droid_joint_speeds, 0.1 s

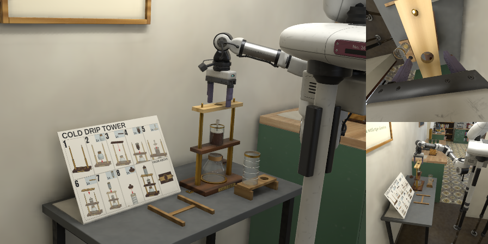R joints 52 108 -77 92 -71 101 -57, 751 -23 330, 0 0 -100, 98 21 1, 80. Torso joints 631. Base. Camera -624 1026 679, 81 -53 -24, -53 -84 5

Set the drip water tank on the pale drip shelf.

[0.39, 0.01, 0.31, 0.16, 0.24, 0.02, 0.14, 0.27, -0.001, 0.000, 0.000, 0.00]
